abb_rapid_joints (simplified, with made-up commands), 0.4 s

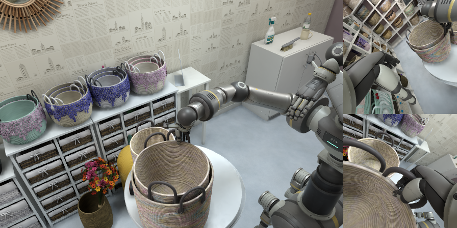R joints -49 144 64 54 88 -108 130, 696 -397 1130, 16 10 -98, -48 -86 -17, 1, tips 14 31 103, 17 46 105, 3 43 104, -10 39 101, -23 41 91. L joints 159 12 -76 89 106 -107 82, 428 -62 1395, 0 0 -100, -100 0 0, 81, tips 13 10 103, 18 -89 104, 3 -90 105, -11 -90 102, -24 -88 86. Torso joints 210. Camera 1154 306 1935, -41 -67 -61, -84 54 -3
T_ROB_R: MoveAbsJ [-49.0,143.9,63.9,53.5,88.1,-107.8,130.3], v10, fine, tool0;
T_ROB_R: g_MoveTo 0.6;
T_ROB_R: Set_thumb [13.9,31.2,103.5];
T_ROB_R: Set_index [17.1,45.8,104.5];
T_ROB_R: Set_middle [3.4,42.9,104.0];
T_ROB_R: Set_ring [-9.9,39.0,101.0];
T_ROB_R: Set_little [-22.8,40.9,90.8];
T_ROB_L: MoveAbsJ [158.9,11.9,-76.2,89.4,105.6,-106.6,81.7], v10, fine, tool0;
T_ROB_L: g_MoveTo 80.6;
T_ROB_L: Set_thumb [12.6,10.3,103.3];
T_ROB_L: Set_index [17.7,-89.0,104.3];
T_ROB_L: Set_middle [3.3,-89.5,105.3];
T_ROB_L: Set_ring [-10.5,-90.1,102.1];
T_ROB_L: Set_little [-23.6,-87.9,85.7];
Set_torso [210.1];

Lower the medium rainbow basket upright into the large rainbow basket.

T_ROB_R: MoveAbsJ [-47.9,142.6,64.8,54.6,88.8,-107.2,130.2], v30, fine, tool0;
T_ROB_R: g_MoveTo 0.0;
T_ROB_R: Set_thumb [14.7,58.1,89.9];
T_ROB_R: Set_index [16.6,26.6,94.4];
T_ROB_R: Set_middle [4.4,31.3,96.8];
T_ROB_R: Set_ring [-9.8,38.6,100.9];
T_ROB_R: Set_little [-22.6,40.8,90.7];
T_ROB_L: MoveAbsJ [158.9,12.0,-76.2,89.6,105.6,-106.6,81.9], v10, fine, tool0;
